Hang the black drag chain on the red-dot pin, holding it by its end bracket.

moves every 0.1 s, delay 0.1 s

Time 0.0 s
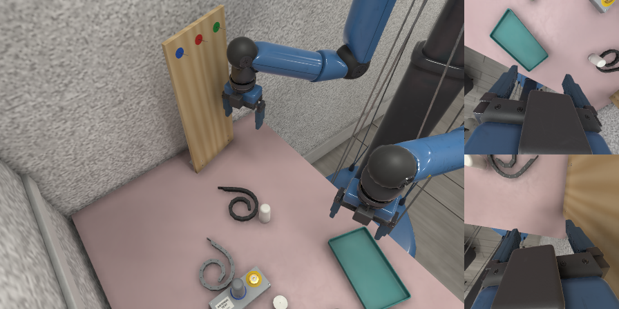C553 R497674409500600500415500553094e572638427 L560674324500600500415500553094e632630356

hold
B501504500
B504514500
B508527500
B511539500
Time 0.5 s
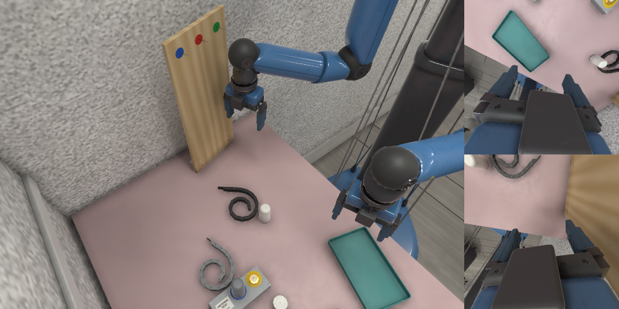C553 R499675407500600500415500553094e574638425 L562674322501600499415501553094e634630354

B514548500
B516555501
L502500498 B517558501
B516557500
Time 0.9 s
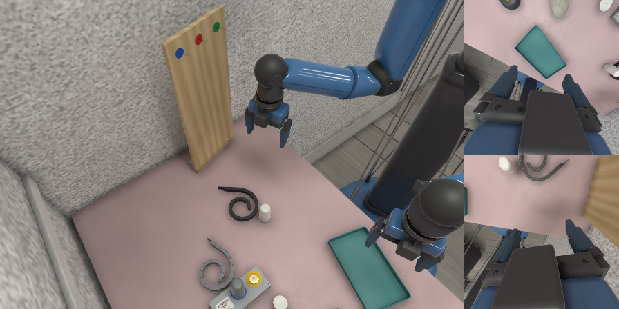C553 R518674386500600500415500553094e593638404 L581674301500600500415500552094e653630333

B515552500
B513544500
B510535500
B506523500
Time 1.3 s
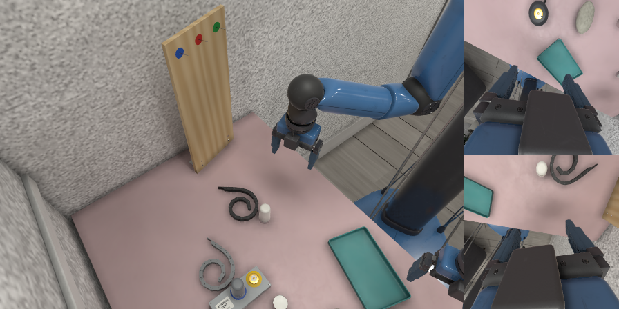C553 R532674370499600500415499553094e607638389 L596674285500600500415500552094e667630318

B503510500
hold
hold
hold
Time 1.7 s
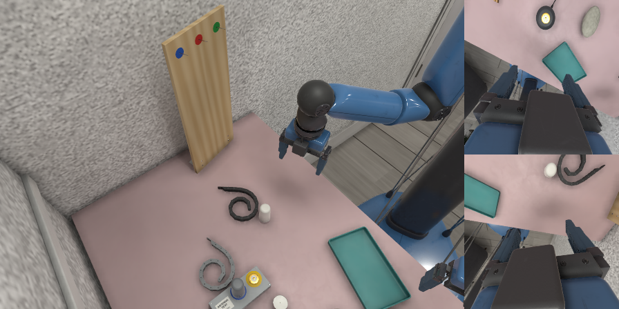C553 R533674369500600500415500553094e608638387 L597674284500600500415500552094e669630316

hold
hold
R494500500500501500460
R482502504499502501460
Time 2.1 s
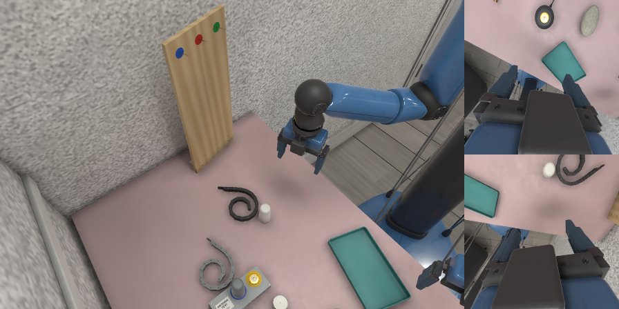C553 R532674369500600500415500553094e607638387 L597674284500600500415500552094e669630316

R470505507498507502460
R460508509496513503500
R452512510495518505460
R447516510494521507460
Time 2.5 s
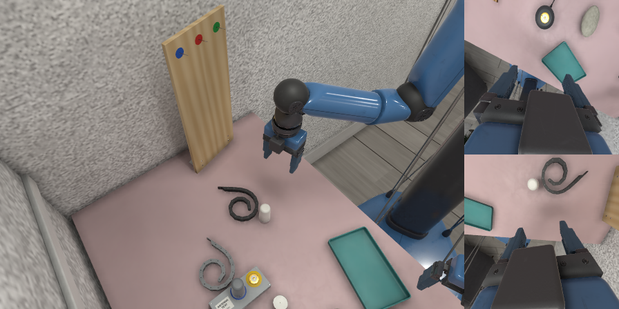C553 R515678372495600495426500568057e596637385 L597674284500600500415500552094e669630316

R446520510494524508473
R448524510494527510500
R452531510495529512500
R457537510496530512500
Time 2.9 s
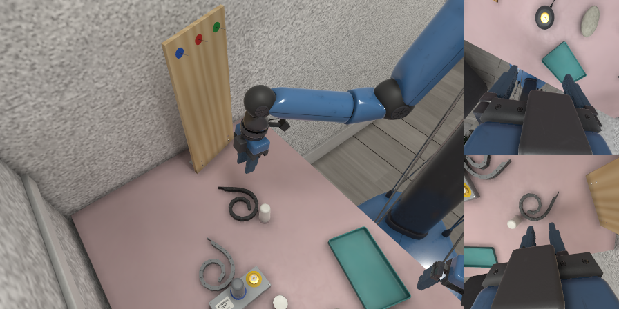C553 R492689376479597491458500591030e585634386 L597674284500600500415500552094e669630316

R464542509497530513500
R473544508498529513500
R484541505499523511500
R492534502500516508500
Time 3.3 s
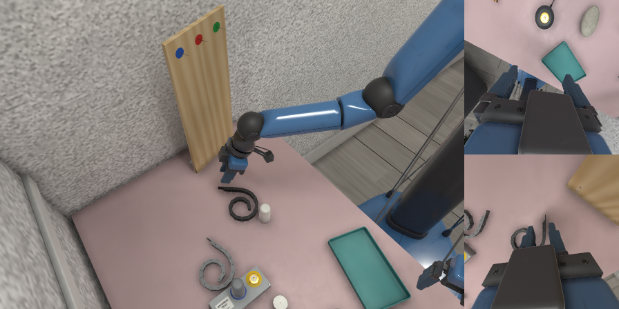C553 R480706379463593499495500600030e581633385 L597674284500600500415500552094e669630316

R497525501500509504500
R500516500
R501507500
hold
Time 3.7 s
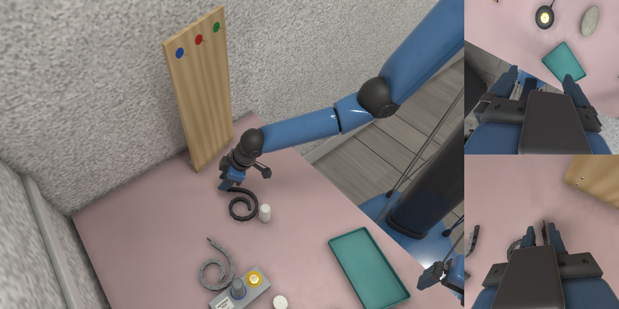C553 R479716379458591503507500600030e577632384 L597674284500600500415500552094e669630316

R501500500
hold
R500501500
R499505501
R497509501
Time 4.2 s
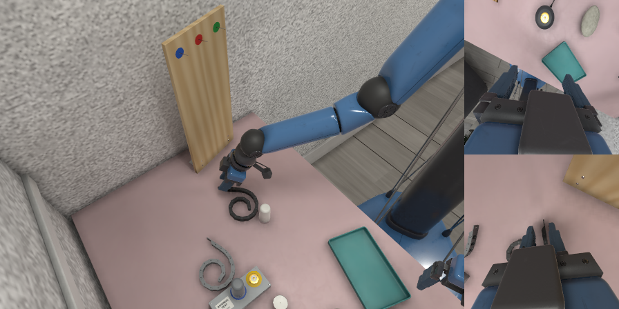C553 R479716379458591503507500600030e576631384 L597674284500600500415500552094e669630316

R498513501
R499515501500499501500
R500512501
R500508500500500500500
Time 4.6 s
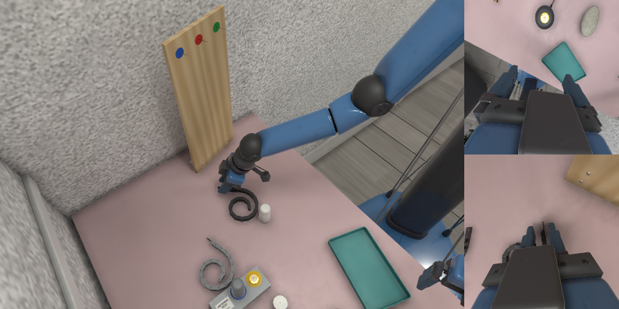C553 R478722379457590503506500600030e573630384 L597674284500600500415500552094e669630316

R500503500
hold
hold
hold
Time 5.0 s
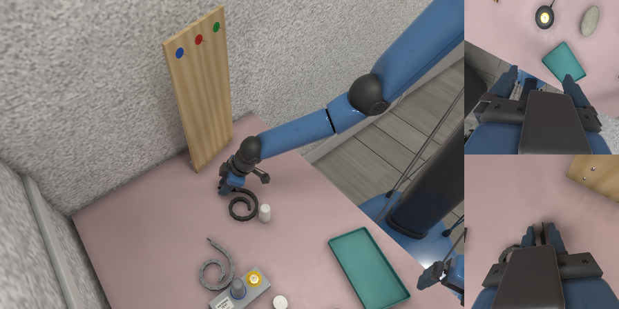C553 R478724380457590503506500600030e571629384 L597674284500600500415500552094e669630316

hold
R500500500
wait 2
R500499501500500500470
hold
R500500500
hold
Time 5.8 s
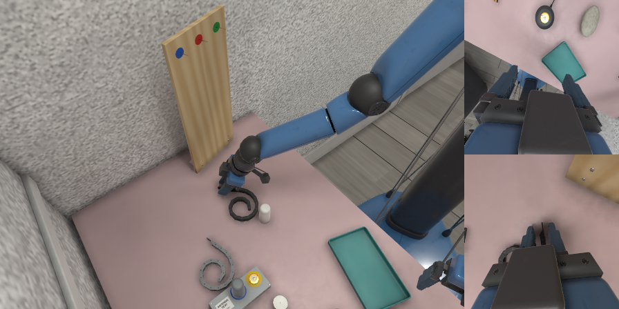C553 R478724380457590503506500600022e571629384 L597674284500600500415500552094e669630316

hold
hold
R500498500
R499493501
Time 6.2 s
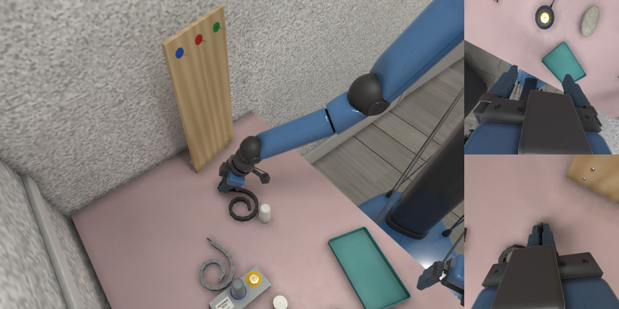C553 R478724380458590503506500600009e571629384 L597674284500600500415500552094e669630316

R499485501
R497474502500499502500
R495463504500498504500
R494452508500496506500
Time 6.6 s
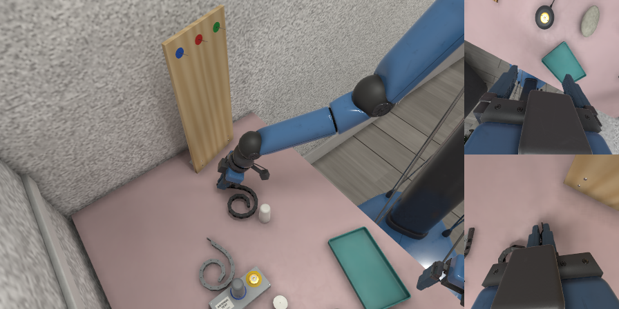C553 R477715380456590502505500600009e578632385 L597674284500600500415500552094e669630316

R493444510499495509500
R495439512498493512500
R497437512498492515500
R499436512498491518500
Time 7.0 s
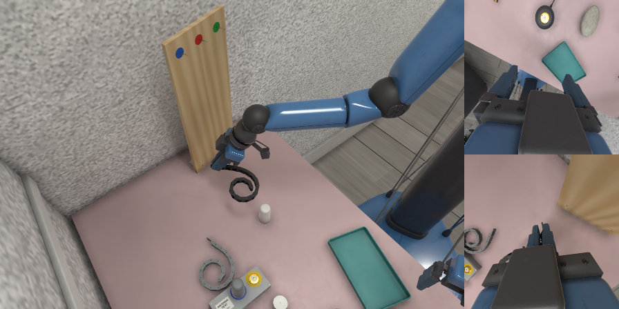C553 R474690385443582495496503600009e589636388 L597674284500600500415500552094e669630316

R501434511498491520500
R503433510497492522500
R505434510497492523500
R506434510496492524500
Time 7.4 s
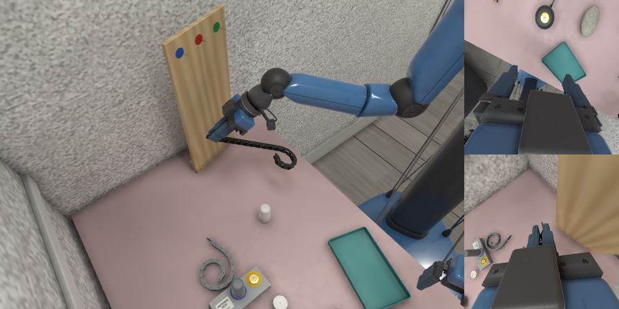C553 R475661389422561483482504598009e601637389 L597674284500600500415500552094e669630316

R507433510494492524500
R507436510494492525500
R508442510493493526500
R508450510492494526500
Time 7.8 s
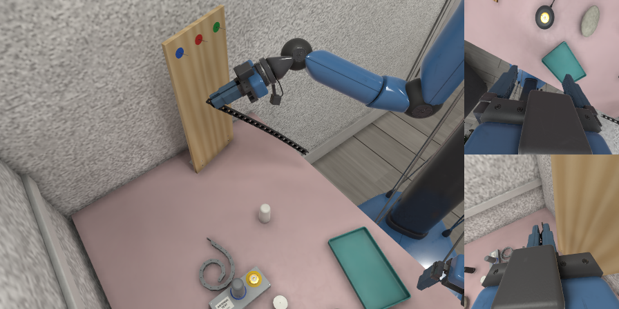C553 R479633394409527469469503595009e606638388 L597674284500600500415500552094e669630316

R508457510492494525500
R508465510491495523500
R508472510490495521500
R508479510490496520500
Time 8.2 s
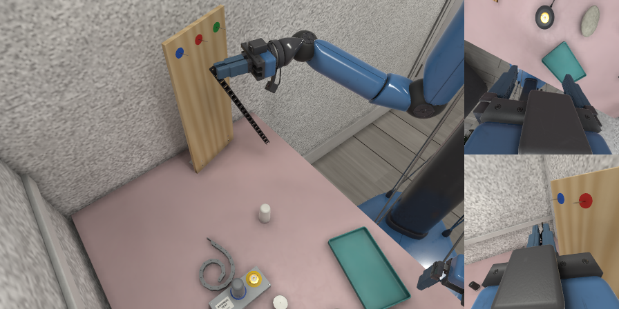C553 R482617397408494460460503592009e607638389 L597674284500600500415500552094e669630316

R507484509491496519500
R504489511492497515500
R500493513493499512500
R497496512496500508500
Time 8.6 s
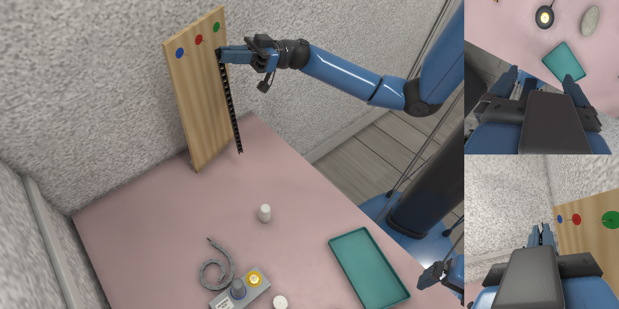C553 R485609402417462459454505588009e604638391 L597674284500600500415500552094e669630316

R495499510498500504500
R496499505
hold
R500500500
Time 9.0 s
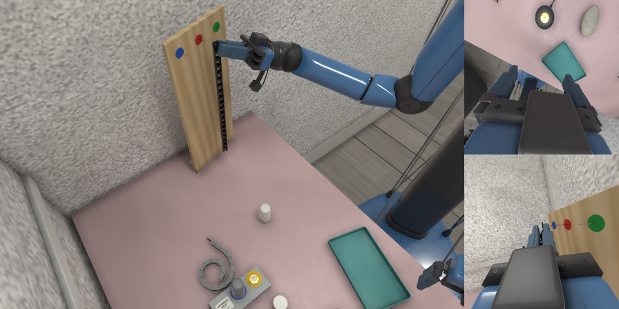C553 R483608406420456460453505588009e601637392 L597674284500600500415500552094e669630316

hold
R500500501
R497501504
R495502506
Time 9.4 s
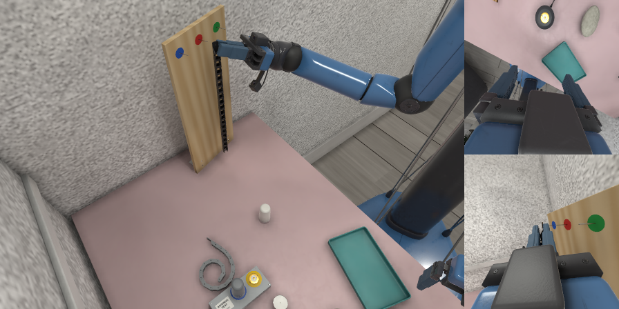C553 R483608406420456460453505588009e600637392 L597674284500600500415500552094e669630316

R493502508
R493502508
R494501506
R496500504
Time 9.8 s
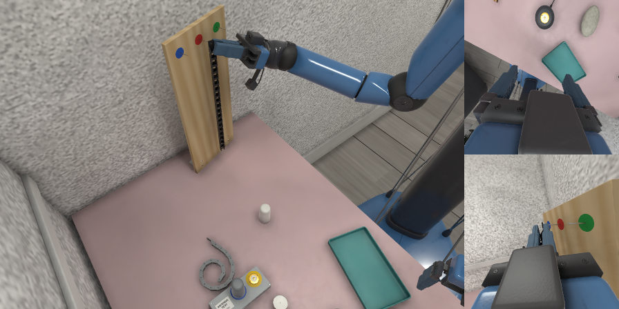C553 R480609409420456460453505588009e597637395 L597674284500600500415500552094e669630316

hold
R500500500
hold
hold
hold
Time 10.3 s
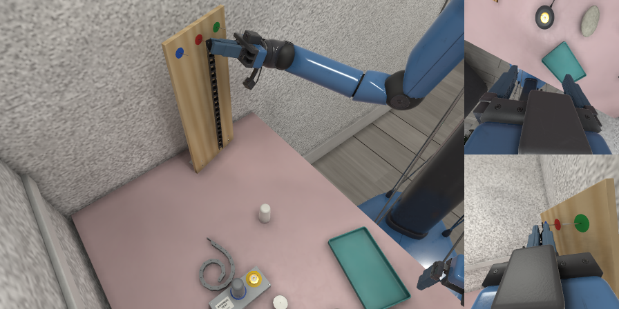C553 R479610410420456460453505588009e596637395 L597674284500600500415500552094e669630316

R500500501
R499500502
R497500502
R496500503
R496500504
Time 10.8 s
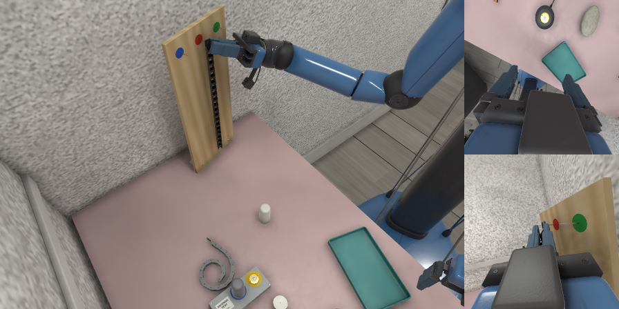C553 R478610410420456460453505588009e596636395 L597674284500600500415500552094e669630316

R496501504
R496501504
R496501504
R497500503
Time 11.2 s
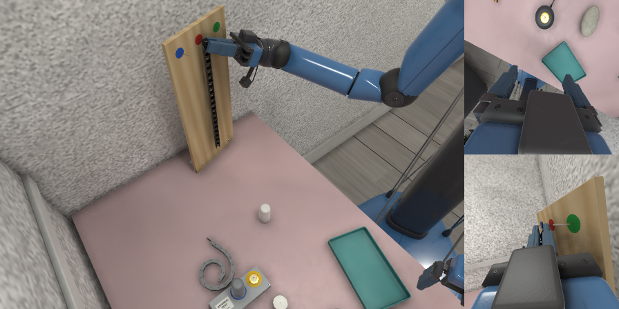C553 R476610412420456460453505588009e594636396 L597674284500600500415500552094e669630316

hold
R500500500
hold
hold
R500500500499500500510
